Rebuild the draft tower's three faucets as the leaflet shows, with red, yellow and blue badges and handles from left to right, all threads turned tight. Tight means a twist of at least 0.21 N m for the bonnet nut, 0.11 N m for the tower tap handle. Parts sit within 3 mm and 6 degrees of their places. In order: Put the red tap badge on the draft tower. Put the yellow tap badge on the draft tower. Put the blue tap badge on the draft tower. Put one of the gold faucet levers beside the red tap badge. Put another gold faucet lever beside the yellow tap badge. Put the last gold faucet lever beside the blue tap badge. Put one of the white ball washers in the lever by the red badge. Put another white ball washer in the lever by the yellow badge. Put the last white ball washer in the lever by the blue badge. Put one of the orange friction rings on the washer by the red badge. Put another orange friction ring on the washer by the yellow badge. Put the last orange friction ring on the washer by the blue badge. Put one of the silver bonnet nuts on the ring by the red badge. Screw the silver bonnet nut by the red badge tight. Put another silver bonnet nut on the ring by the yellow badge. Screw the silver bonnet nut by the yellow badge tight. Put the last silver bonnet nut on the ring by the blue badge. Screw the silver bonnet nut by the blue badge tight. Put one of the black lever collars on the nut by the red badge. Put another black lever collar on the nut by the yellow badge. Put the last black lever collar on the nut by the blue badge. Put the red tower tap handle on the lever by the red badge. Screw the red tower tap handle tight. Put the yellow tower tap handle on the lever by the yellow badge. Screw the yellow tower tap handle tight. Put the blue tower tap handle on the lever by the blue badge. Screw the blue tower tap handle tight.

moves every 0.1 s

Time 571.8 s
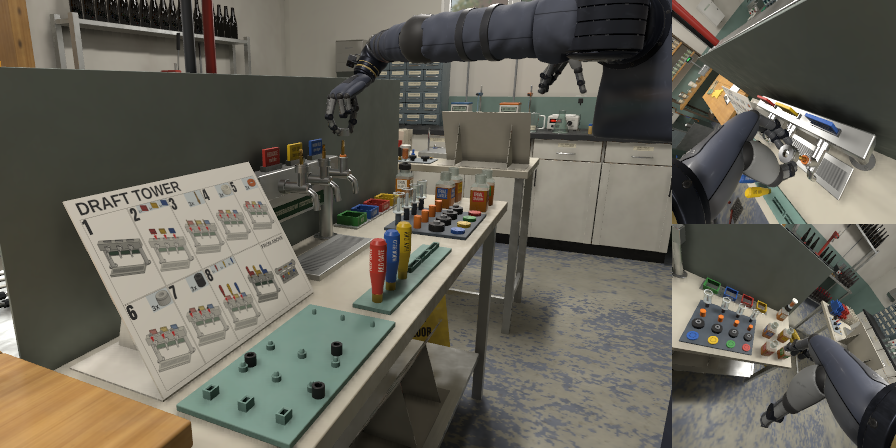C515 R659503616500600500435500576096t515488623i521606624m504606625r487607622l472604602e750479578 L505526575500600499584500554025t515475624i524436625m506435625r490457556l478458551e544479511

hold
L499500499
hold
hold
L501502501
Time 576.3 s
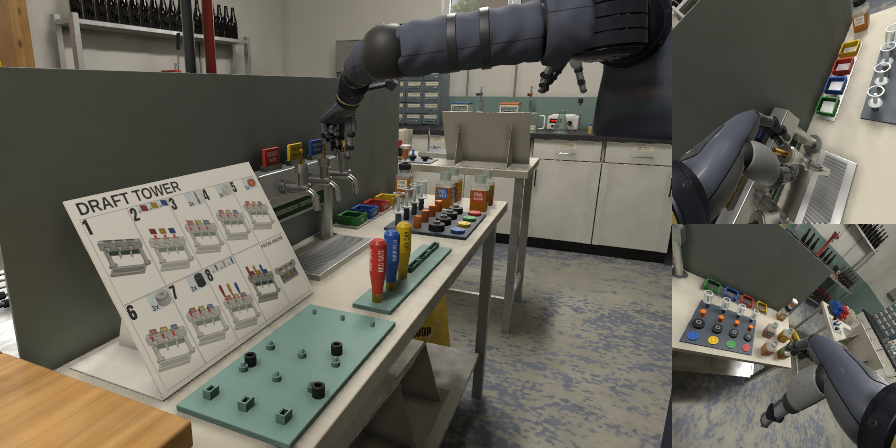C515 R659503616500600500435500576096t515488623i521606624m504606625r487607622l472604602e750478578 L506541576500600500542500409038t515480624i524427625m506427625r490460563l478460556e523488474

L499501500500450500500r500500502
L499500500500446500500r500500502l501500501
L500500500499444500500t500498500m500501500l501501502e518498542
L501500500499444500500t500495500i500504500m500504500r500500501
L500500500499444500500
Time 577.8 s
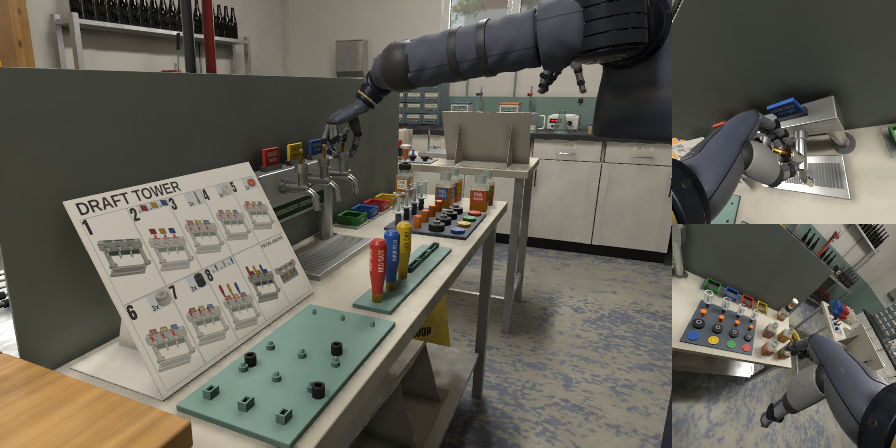C515 R659503616500600500435500576096t515488623i521606624m504606625r487607622l472604602e750479578 L505542576499600500600501499025t516475624i524437625m506434625r490460565l479461559e531491492

L501500500500553499500r500500497l501499497
L501500500501553499500t499483496m500509497r500500497
L501500499501550500500r500500497l500500498e489501469
L500500499501545500500r500500497l500500498e492494479
L500500500501542499500
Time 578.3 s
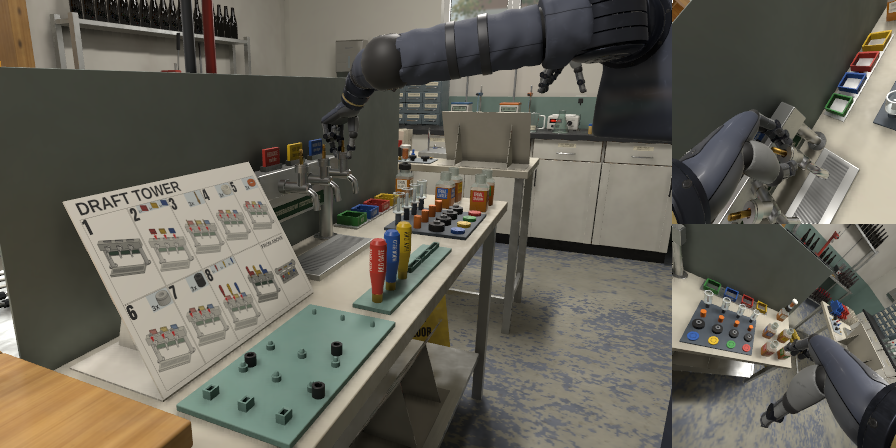C515 R659503616500600500435500576096t515488623i521606624m504606625r487607622l472604602e750479578 L506542576499600500551500414024t516474624i524437625m506434626r490460560l479460554e523491475

L500500500501540499500r500499497l500499498
L499500500501540499500
L499500500500538500500
L499500500500535500500r499499499l500499499
L500500501501527500500t499491498i499504499m500505498r500499500
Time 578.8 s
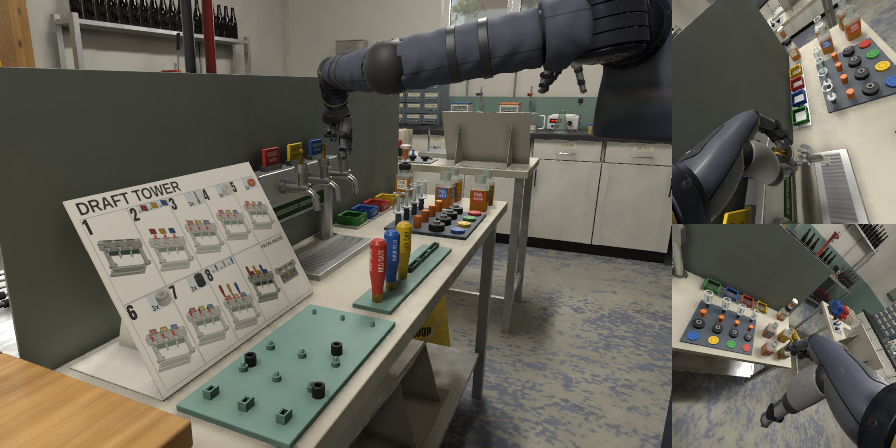C515 R659503616500600500435500576096t515488623i521606624m504606625r487607622l472604602e750479578 L506542576500600500483500401024t516475624i524437625m506435626r490459557l478459552e525494478

L499500501501514500500t499500500i499500500m500500501r500500501l500500501
L499500501500496500500t499501500i500498500m500498500r500501501l500501501
L499500500499477500500t499502500i500497500m500497500
L499500500499465500500t500502500i501496500m500496500e492490481
L500500500500461500500t500505500i500491500m500493500r500500502l501500501
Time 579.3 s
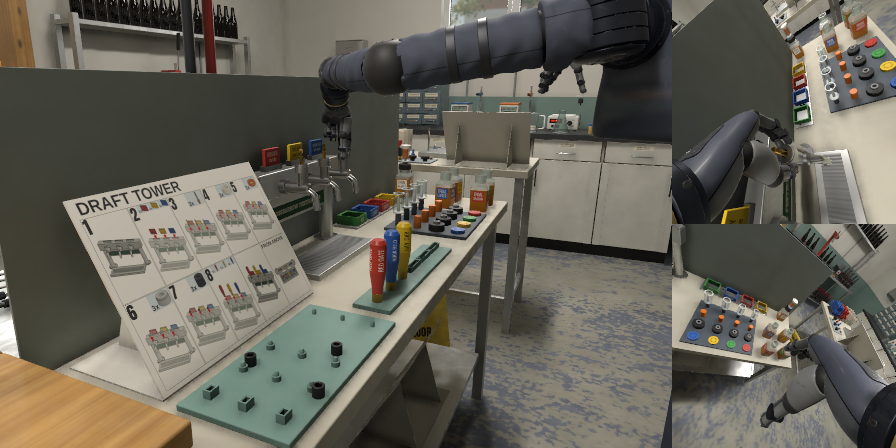C515 R659503616500600500435500576096t515488623i521606624m504606625r487607622l472604602e750479578 L506542576500600500500500400031t516478625i524434625m506432626r490459558l478460553e523492475

L500500500501461500500t500504500r500500504l501502503e498503493
L500500501501460500500t499501499r500501504e504520501
L500501501500454500500t499499500r500502503l501502503
L499500501500449500500r500500502l500500502
L499499500500446500500t500499500r500500502l500500502
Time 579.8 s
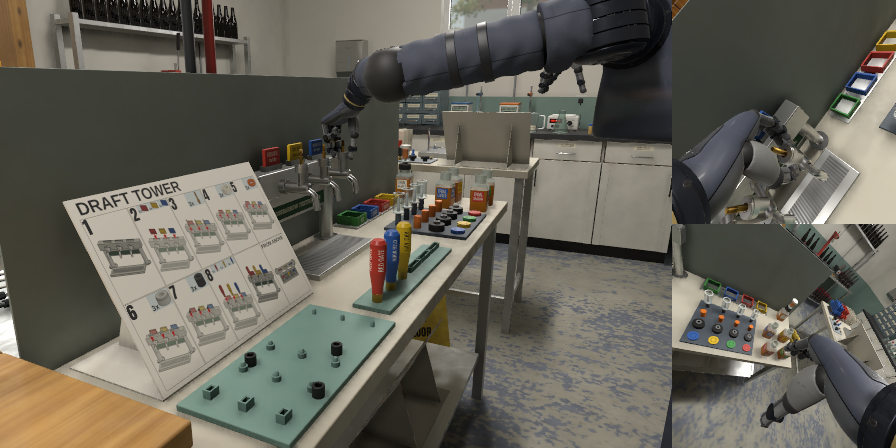C515 R659503616500600500435500576096t515488623i521606624m504606625r487607622l472604602e750479578 L505542576500600501572501431040t515481625i524426625m506426626r490461563l479462557e525496478

L500500500499444500500t500496500i500503500m500504500r500499503l500499503
L500500500499444500500t500494500i500505500m500506500
L500500500499444500500m500506500
L500500499499448500500t500495500i500505500m500506500
L500500499499453500500t500500499i500505500m500506500
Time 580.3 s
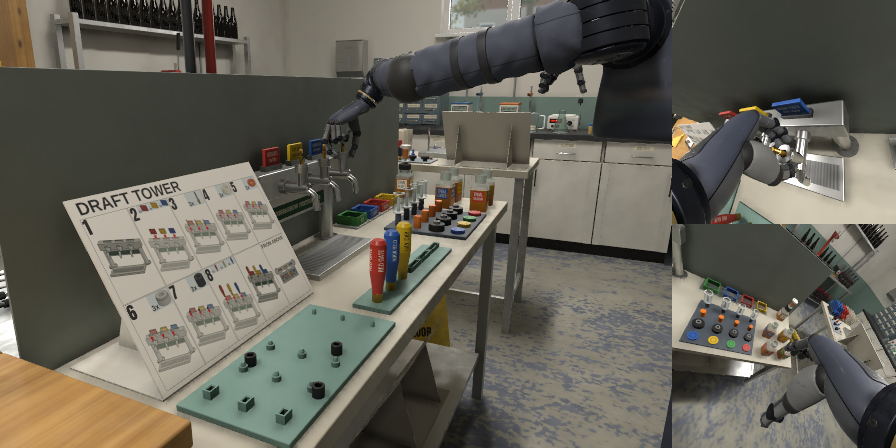C515 R659503616500600500435500576096t515488623i521606624m504606625r487607622l472604602e750479578 L505542577500600501599500514030t515476625i524431625m506432626r490460566l479461560e538497501

L501500498499463500500i500505500m500501499
L502501498499480499500i500505500
L502501499499493499500i500505500
Lt501497500i499501499m500503499
Lt501491499i499504499m500506499r500500498l500500498
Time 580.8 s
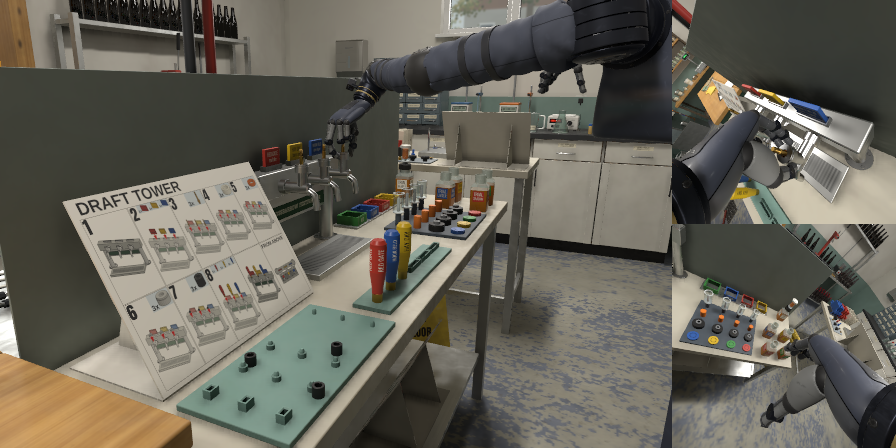C515 R659503616500600500435500576096t515488623i521606624m504606625r487607622l472604602e750479578 L505542576499600500584500555027t515477624i524437626m506433625r490460566l479461560e547494511

L501500500500506500500t501485497i498507498m500509498r500500497
L502500499500518500500t501484496i498509497m499509497r500500497l501500497e480505480
L502501499500531500500t500487497i498508498r500500497
L501501499500543499500t500490498i499507498m500507497r500500497l501499497
L501500499500550499500t499489497m500508497r500500497e468506453
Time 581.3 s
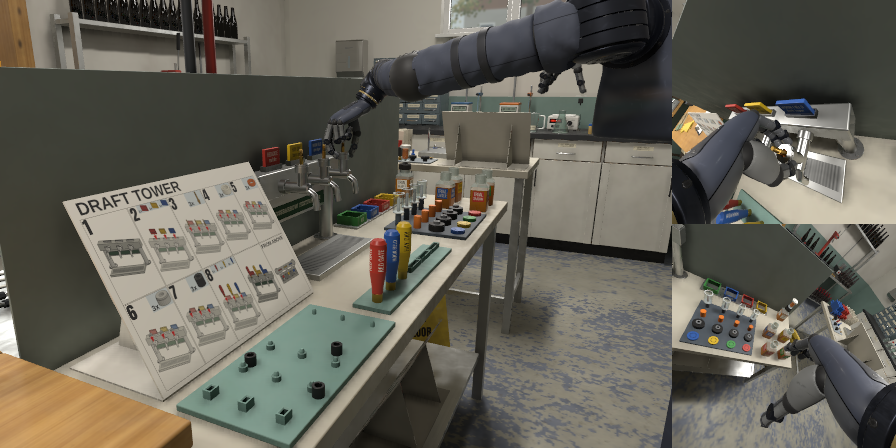C515 R659503616500600500435500576096t515488623i521606624m504606625r487607622l472604602e750479578 L505542576499600500599501516024t516474624i524437626m506434625r490460561l479461556e536497499

L502501499500552500500t499486496i499508497r500500497l500500498
L502501500500553500500t499485496m500509497r500499497l500500498e477501456
L501500500500553499500l500500498
L501500499500552499500r500499498l500499498
L501500499501550500500e490498474
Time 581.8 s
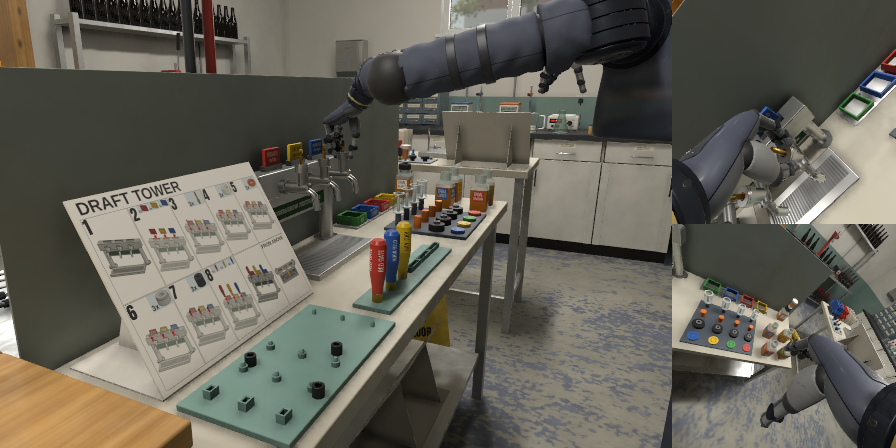C515 R659503616500600500435500576096t515488623i521606624m504606625r487607622l472604602e750479578 L506542576500600499570500428024t515474624i524437625m506434625r490459557l479460552e525498478

L500500499501547500500e493494482
L500500500501544500500r499499499l500499499
L499500500501542499500
L499500500501540499500
L499500500501536500500
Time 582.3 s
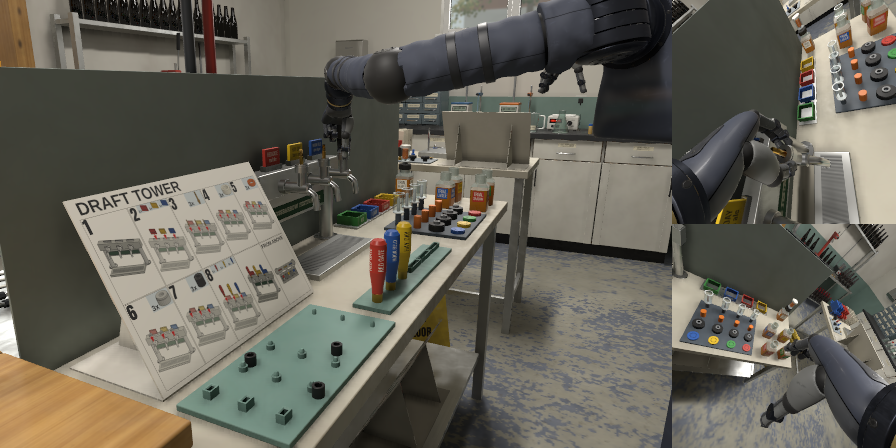C515 R659503616500600500435500576096t515488623i521606624m504606625r487607622l472604602e750479578 L506542576500600500497500400024t515474624i524437625m506434625r490458556l478458551e525497476

L500500501501528500500t499492498i499504499m500505498
L500500501500515500500t500499500i500501500m500501500
L499500501500503500500t500501500i500498500m500498500
L499500501500494500500t500501500i500497500m500497500
L499500500500483500500t499502500i500496500m500495500
